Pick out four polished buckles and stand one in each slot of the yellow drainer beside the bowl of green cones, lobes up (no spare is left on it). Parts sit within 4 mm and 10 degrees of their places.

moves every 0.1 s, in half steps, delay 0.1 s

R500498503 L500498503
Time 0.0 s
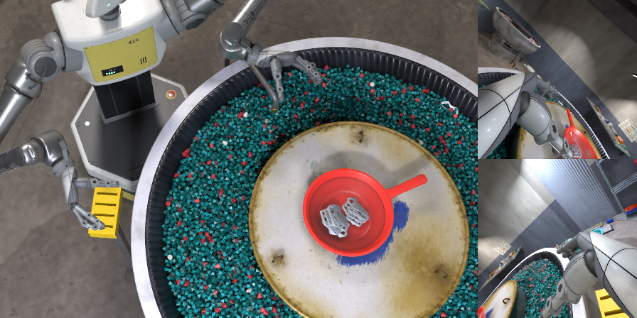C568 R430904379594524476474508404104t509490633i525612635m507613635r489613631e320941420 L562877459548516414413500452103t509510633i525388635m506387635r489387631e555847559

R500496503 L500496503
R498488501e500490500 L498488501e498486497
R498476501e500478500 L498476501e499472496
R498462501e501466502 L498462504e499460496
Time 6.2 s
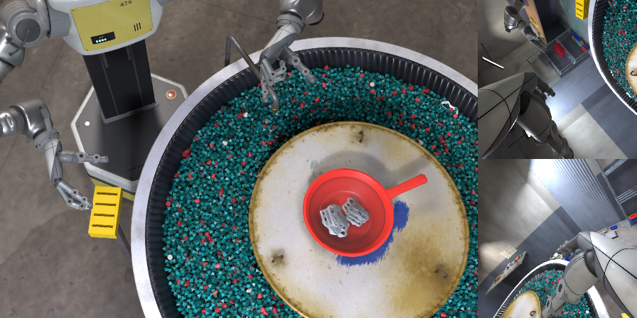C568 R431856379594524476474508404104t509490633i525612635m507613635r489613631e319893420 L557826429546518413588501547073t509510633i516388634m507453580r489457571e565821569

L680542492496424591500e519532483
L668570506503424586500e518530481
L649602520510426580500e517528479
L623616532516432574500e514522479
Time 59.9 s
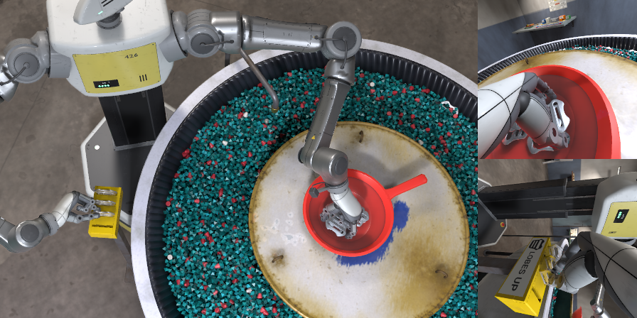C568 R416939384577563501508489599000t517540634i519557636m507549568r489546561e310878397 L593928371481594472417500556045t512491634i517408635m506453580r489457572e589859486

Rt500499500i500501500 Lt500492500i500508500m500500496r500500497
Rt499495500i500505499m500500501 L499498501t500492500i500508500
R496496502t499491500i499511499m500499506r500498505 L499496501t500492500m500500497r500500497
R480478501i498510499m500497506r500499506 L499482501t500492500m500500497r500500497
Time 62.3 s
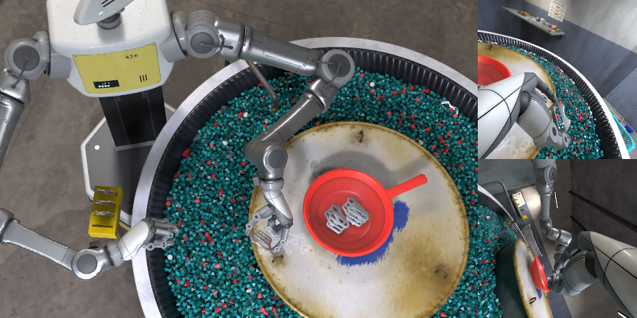C568 R479894354581559504542438567009t516533634i517569635m507547580r489544572e353876371 L533898352450560437416486553044t512490634i516409635m507452569r489455561e585877471

R584470465518518498500 L421492478485498516500
R566476473515514498500 L437494484489498512500
R546484482510512498500 L455494490491498508500
R521490492 L477494496493500505500e489514485
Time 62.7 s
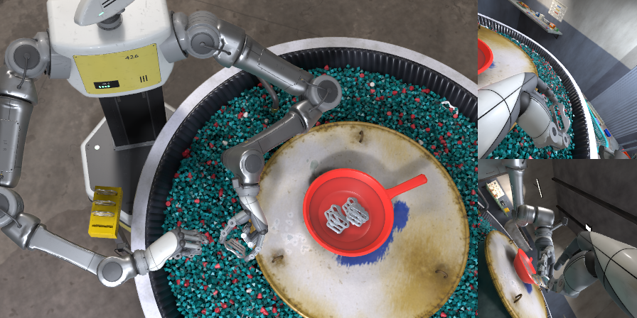C568 R498888345582557503548429552009t516533634i517569635m507547580r489544572e371876368 L516896347445547430417482553044t512490634i516409635m507452569r489455561e577893459

R504496498 Le497500495
hold
R497500503
hold
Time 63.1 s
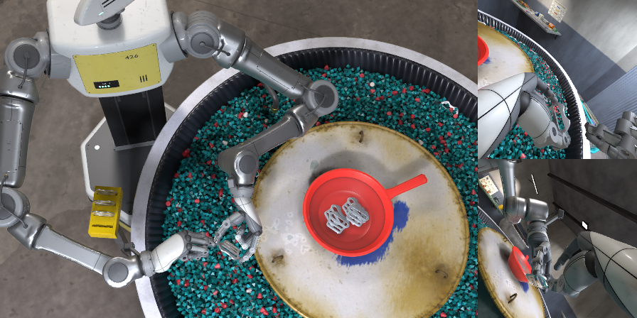C568 R500887345582557502549428550009t516533634i517569635m507547580r489544572e371877368 L515896346445544429417481553044t512490634i516409635m507452569r489455561e577893459

hold
R513508503 L496498502
R530520505501498501500
R536524505
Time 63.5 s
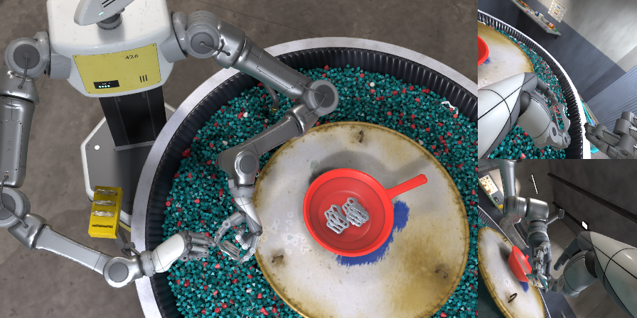C568 R502889345582557502548428550009t516533634i517569635m507547580r489544572e375878369 L514896346445544430417481553044t512490634i516409635m507452569r489455561e577893459

R531520504t501502500i500499500
R521514503t501506500i500496500
R513508503
R506504502t501505500i500495500
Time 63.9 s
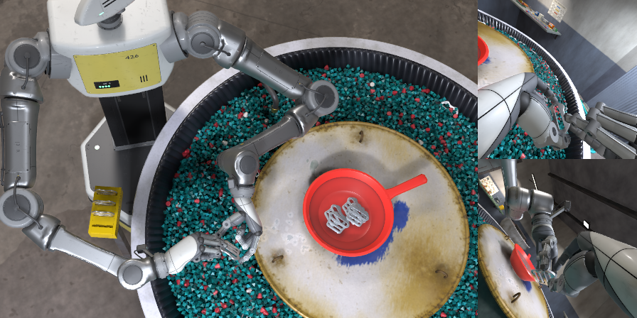C568 R508893345582557503548428550005t516536635i517567635m507547580r489544572e381880369 L515896346445544430417481553044t512490634i516409635m507452569r489455561e577893459

R503502503t501505500i501495500
Rt501504500i501495500
Rt501505500i501495500
Rt501505500i500495500
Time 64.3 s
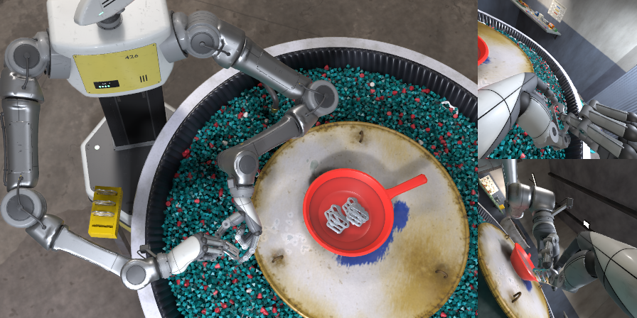C568 R509894345582557503549428550000t517541635i518562636m507547580r489544572e381880369 L515896346445544430417481553044t512490634i516409635m507452569r489455561e577893459

Rt500500499i500495500
Rt501505498i501495498r500500499
Rt501514495i502488495m500500497r500500497 Lt500495500i500506500
Rt502522491i503482491 Lt500498500i500502500
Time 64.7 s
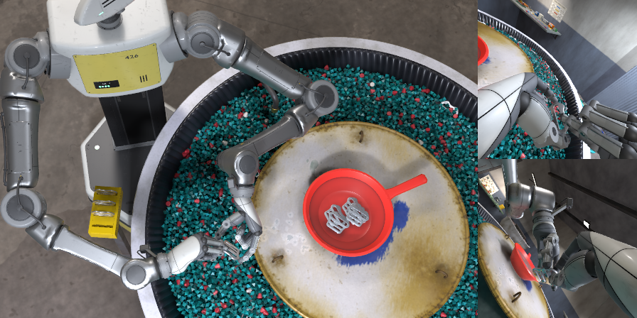C568 R509894345582557503549428550000t517542634i518558636m507547580r489544571e381880369 L515896346445544430417481553044t512490634i516409635m507452569r489455561e577893459

R495500503t502522491i503481491m500500496r500500497 L497498503t500501500i500499500
Rt502522491m500500497r500500497
Rt502520492i503480491m500500497r500500497 L496500502i500499500
Rt502519492m500500497r500500497 L496498502t500502500i500495500m500501503r500501502
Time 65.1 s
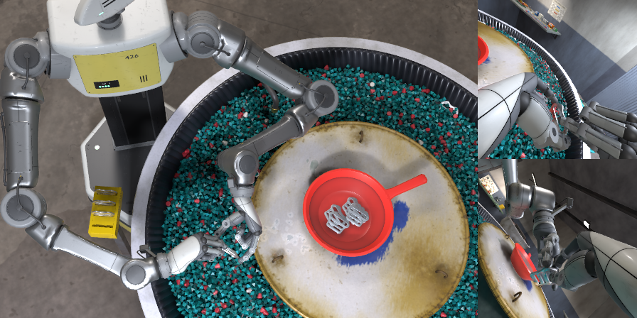C568 R509894345582557503549428550000t518545633i527557635m507547576r489544568e381880369 L515896346445544430417481553046t512492634i516408635m507452569r489455561e577893459

R493500502499500501500t502519492i494480490m500500497r500501497 L497496503i500497500m500501506r500501506
R482510500496498502500t503520492i500480491m500500497r500501497 L502490507t499506500i500494500m500500506r500501506
R463518499493496502500t503520492m500500497r500501497 L508484512t498510500i500493500m500500506r500501506
R437522511483492504500 L512476519t498511500i500490500m500500505r500501504
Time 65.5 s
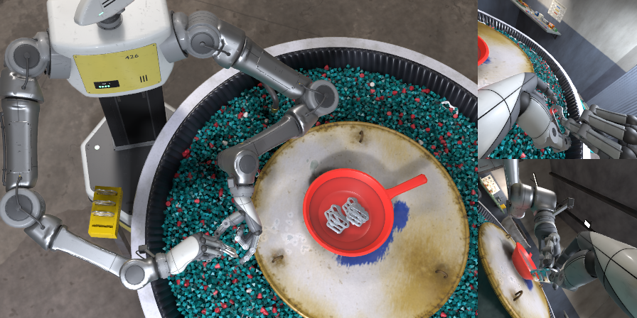C568 R507896345581558502549430552000t518544634i520558635m507547572r489545563e378880369 L515895347445544430417481553052t511496634i516403635m507452575r489456567e577892460

R418520529473486506500m500501497r500501498 L514470523t498510500i500490500
R406518540468482506500 L517466529t499507499i500492499m500500502r500500502
R402518541468482506500 L520464531t500503499
R402518541466480508500 L525462535
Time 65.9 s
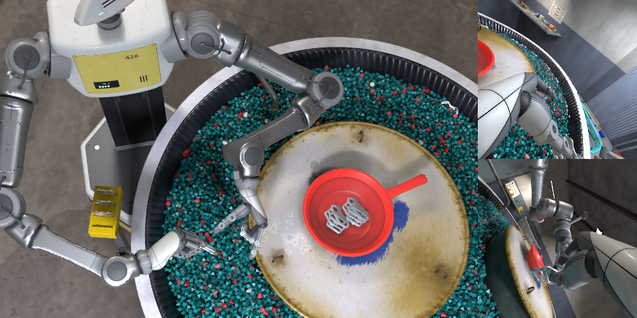C568 R490901350579561498546443569000t518544634i520558635m507548569r489546561e361877370 L519889352445544429417482553070t509508634i516391635m506453579r489457571e581886466

R403518540466480508500 L525462535
R403518540466480508500e424464513 L525466535e521450540
R402520541466480508500e426464517 L519468533t500500501
R402518541466480508500e428464521 L514472529
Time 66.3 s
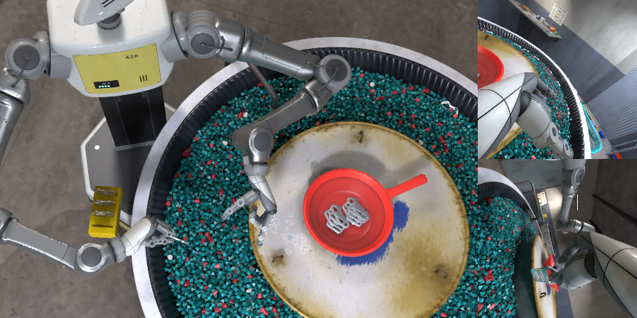C568 R472905357577564493539462584000t518544634i520558635m507548568r489546561e348872372 L524883358445544429417481553069t509509633i516394636m506453580r489457571e585879473

R400520540466480508500 L514478523
R400520540466480508500 L511482518
R403520540466480508500 L508486515
R403520540466482508500 L503490511
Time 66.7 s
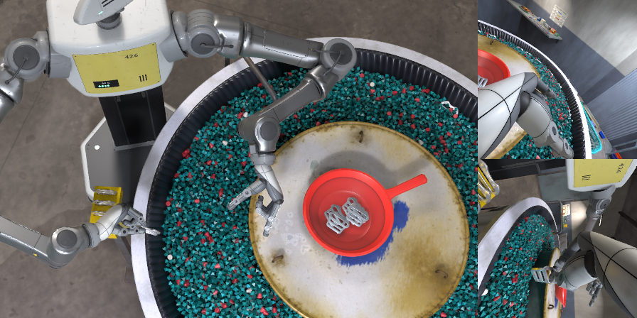C568 R450910366575565486527489596000t518544634i520558635m507548568r489546561e328864380 L528878363445544430417481553068t509508633i516394636m506453580r489457571e587870481

R403520540466482508500
R402520541466480508500
R403522540468480509500t505520492m500501499r500501499
R411526536471482509500
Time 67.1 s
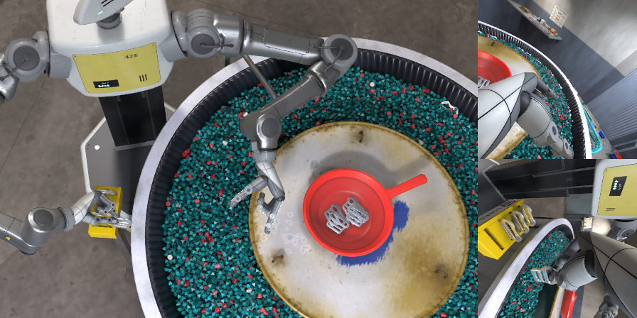C568 R430914374574564480515514598000t518544634i520558635m507548568r489546561e313857391 L528877364445544430417481553068t509508633i516394636m506453580r489457571e588870481

R424530531475486507500t506520492
R450544523482490505500t506520492
R475554513t506520492e495512506
R490554505497498503500t506520492 L500500500
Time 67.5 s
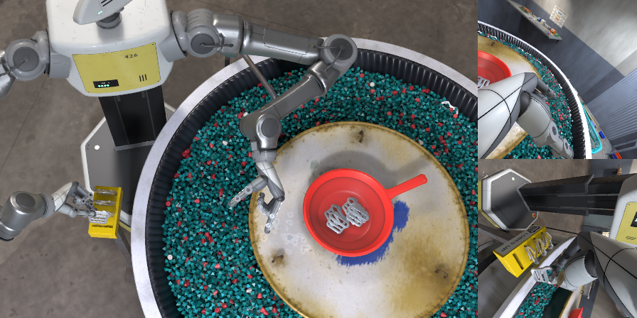C568 R417920379574563476506530595000t518545634i520559635m507549567r489547560e306855397 L528877364445544430417482553068t509508633i516394636m506453580r489457571e588870481

R497544500t506520492
R499524501t506520492
R499508504500500500500t506520492
R499498504t506520492
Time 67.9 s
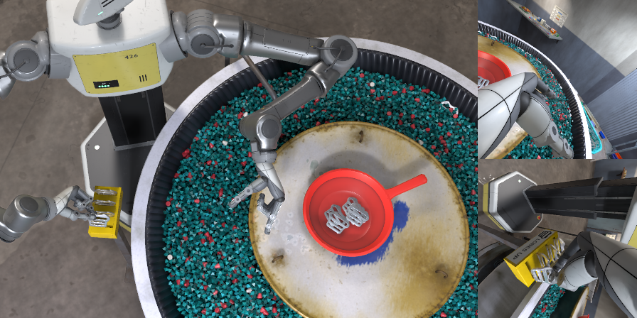C568 R416930379573564476505531595000t518545634i520559635m507549567r489547560e306859397 L528878363445545430417481553068t509508633i516394636m506453580r489457571e588870481

Rt506520492
Rt506520492
Rt507520492
R500498500t507520492 L500498503
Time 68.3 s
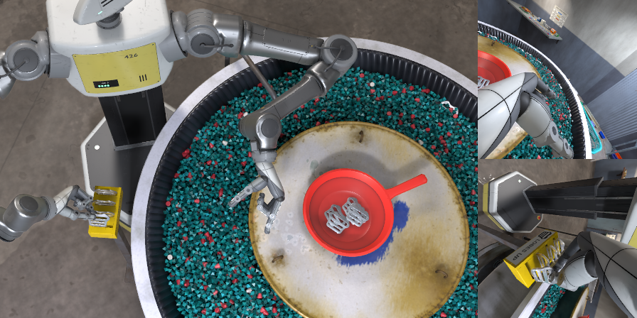C568 R416930379573564476505531595000t518545634i520559635m507549567r489547560e306859397 L528878364445544430417481553068t509508633i516394636m506453580r489457571e588870481

Rt507520492
Rt507520492 L500498503
Rt507520492
Rt507520492
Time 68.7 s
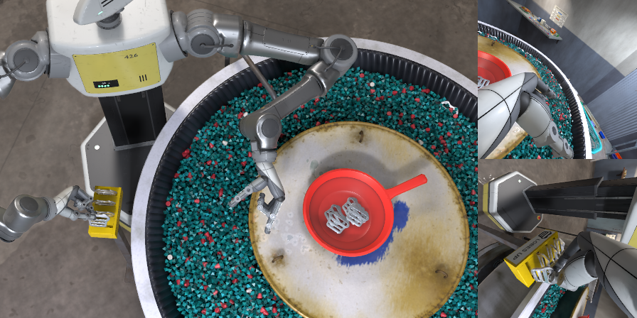C568 R416930379573564476505531595000t518545634i520559635m507549567r489547560e307859397 L528878364445544430417482553068t509508633i516394636m506453580r489457571e588870481

Rt507520492
R500502500504500496500t507520492
R500506500511502488500t507520492
R500510500516502485500t507520492
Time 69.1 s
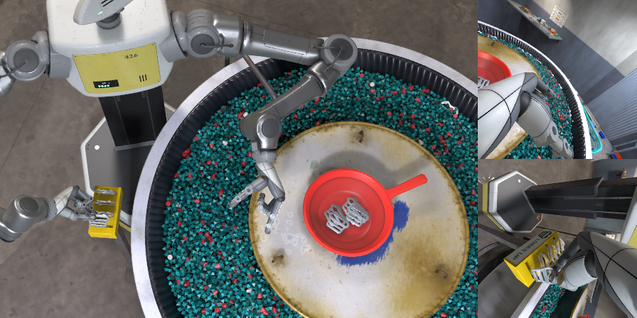C568 R416930379574563476505530595000t518545634i520559635m507549567r489547560e306859397 L528878364445544430417481553068t509508633i516394636m506453580r489457571e588870481

R500512500517502483500t508520492
R500512500515502486500t508520492
R501512501t508520492
R502512504t508520492
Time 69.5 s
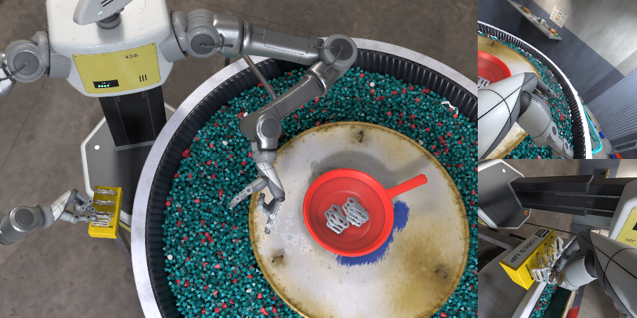C568 R416932379580558482509517598000t518545634i520559635m507549567r489547560e306866399 L528878364445545430417481553068t509508633i516394636m506453580r489457571e588870481

R500512503t508520492
R497510500506500500500t508520492 L500498503
R497506495517500499500t508520492
R499504489525500499500t508520492
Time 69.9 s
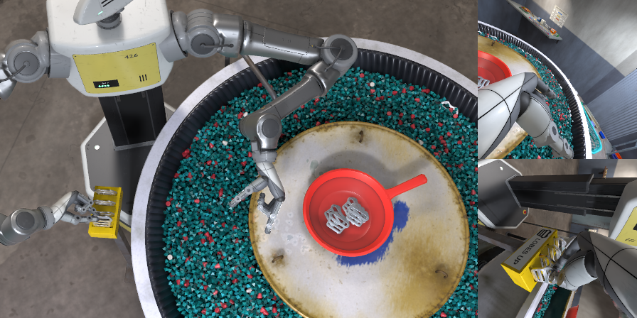C568 R417935379580557484509515598000t518545634i520559635m507549567r489547560e306869399 L528878364445544430417481553068t509508633i516394636m506453580r489457571e588870481

R500504484531500498500t508520492
R499508483531500498500t508520492
R498510485528500498500t509520492
R498510490520500499500t509520492
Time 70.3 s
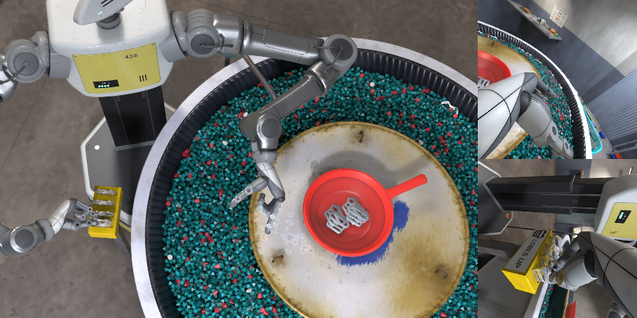C568 R416936376581558496509494599000t518545634i520559635m507549567r489547560e310874396 L528878364445545430417481553068t509508633i516394636m506453580r489457571e588870481

R500510497t509519492
R500506500t509519492i502479490
Rt509519492
Rt509520492i502479491
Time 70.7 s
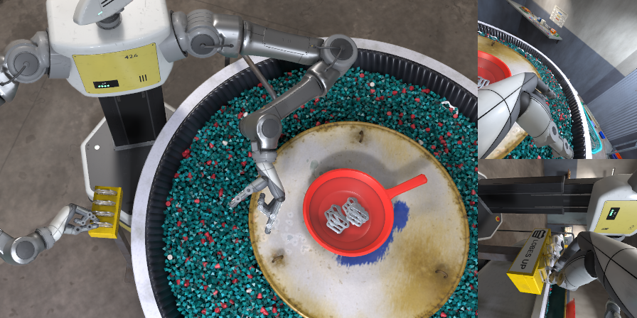C568 R416939375581558501509485598000t518545634i518559635m507549567r489547560e313877394 L528878364445544430417481553068t509508633i516394636m506453580r489457571e588870481

Rt509520492i503481492
Rt509520491i503480491
R500500503t505510497i499489496
R500502503t500499500i499499499
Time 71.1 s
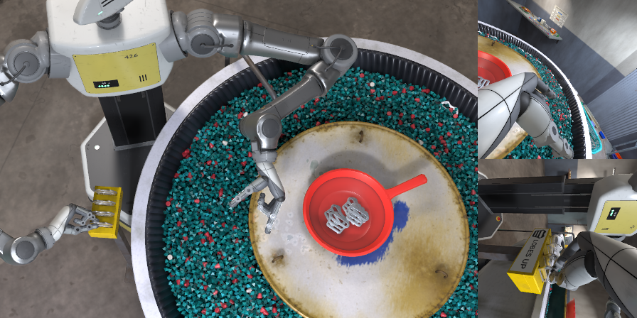C568 R416938375581558501509485599000t518545634i521559636m507549567r489547560e313877394 L528878364445544430417481553068t509508633i516394636m506453580r489457571e588870481

Ri501500500
Rt500499500i500501500
R499500501
Rt500499500i500501500
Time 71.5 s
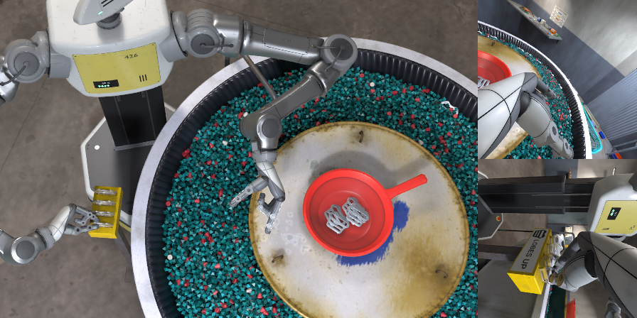C568 R416939375581558501509486599000t517542634i519560636m507549567r489547560e313877394 L528878364445544430417481553068t509508633i516394636m506453580r489457571e588870481

Rt499495499i499505499m500500501r500500501
Rt498489499i498510499m500500502r500498505
R490490502t499491500i498508500m500498508
R475472501i499504500m500497507r500499506
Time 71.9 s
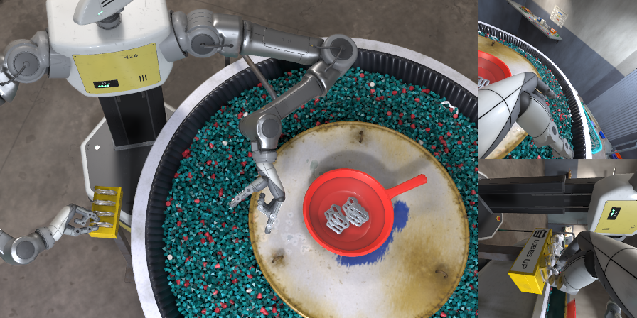C568 R416939375581558501509485599007t516535634i517567635m507549569r489545563e312877394 L528878364445544430417481553068t509508633i516394636m506453580r489457571e588870481

R463450502m499499507r500499506
R460428502m499501504r500499505e470444516
R458414503t499496500i499504500m500501504r500499504
R456408501t499493500i499507500
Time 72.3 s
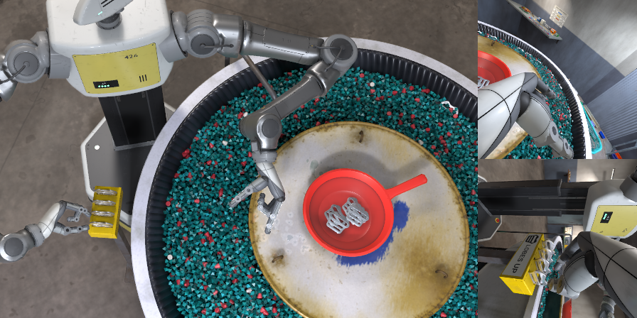C568 R410930375581558501509486599010t515532634i517569635m507547577r489544569e308869397 L528878364445544430417481553068t509508633i516394636m506453580r489457571e588870481

R452412500t498490500i499510500m500500502
R446422500t498489500i500511500
R449438503t498489500i500511501
R460454502t498491500i500509501m500500501
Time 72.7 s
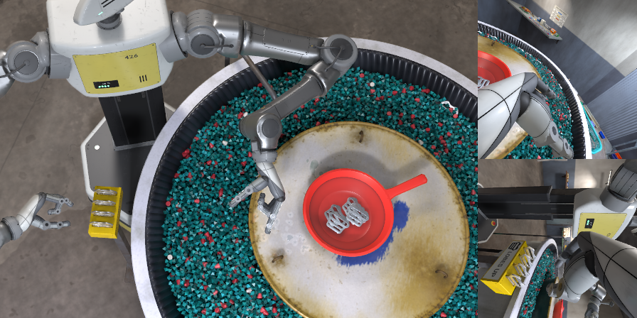C568 R400912374581558500509486599025t514522634i516580635m507547580r489544571e301857404 L528878364445544430417481553068t509508633i516394636m506453580r489457571e588870481

R475470501i500505500
hold
hold
Ri500501500
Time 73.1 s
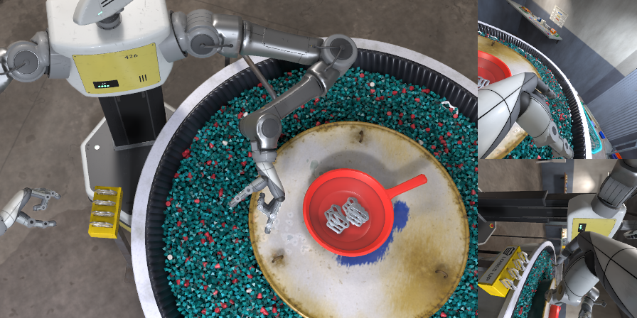C568 R394905375581558501509486599038t512514634i516588635m507547580r489544571e298853407 L528878364445544430417482553068t509508633i516394636m506453580r489457571e588870481

hold
hold
hold
R499498504
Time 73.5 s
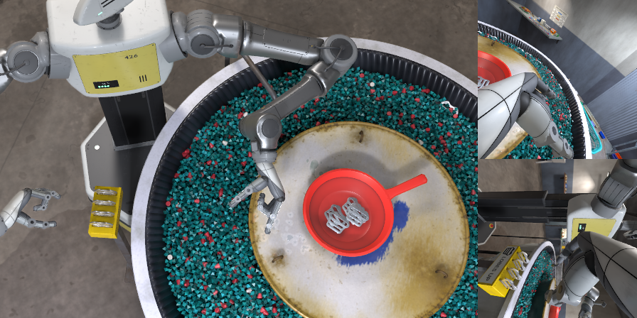C568 R394905375581558501509486599039t512513634i516589635m507547580r489544571e298853407 L528878364445544430417482553068t509508633i516394636m506453580r489457571e588870481

hold
hold
hold
hold
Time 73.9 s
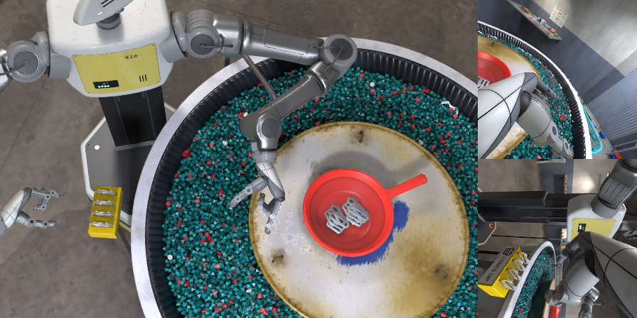C568 R394905375581558501509486599039t512513634i516589635m507547580r489544571e298853408 L528878364445544430417482553068t509508633i516394636m506453580r489457571e588870481

hold
hold
hold
hold
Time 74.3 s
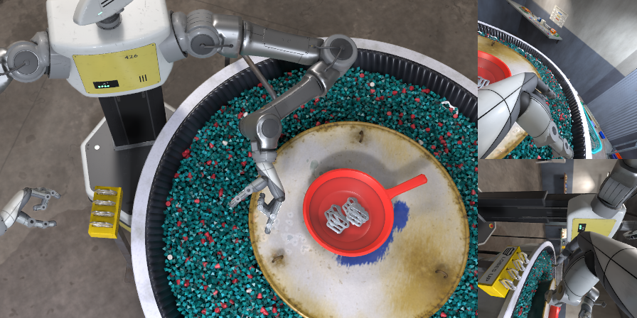C568 R394905375581558501509485599039t512513634i516589635m507547580r489544571e298853408 L528878364445544430417482553068t509508633i516394636m506453580r489457571e588870481

hold
hold
hold
hold
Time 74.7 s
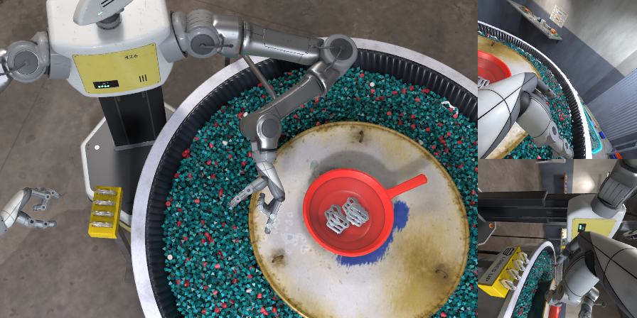C568 R394905375581558501509485599039t512513634i516589635m507547580r489544571e298853408 L528878364445544430417482553068t509508633i516394636m506453580r489457571e588870481

hold
hold
hold
hold
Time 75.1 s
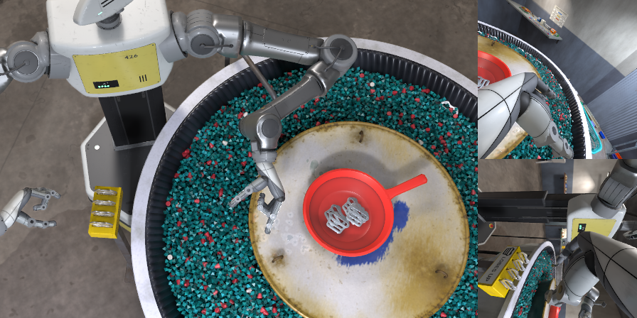C568 R394905375581558501509485599039t512513634i516589635m507547580r489544571e298853408 L528878364445544430417482553068t509508633i516394636m506453580r489457571e588870481

done
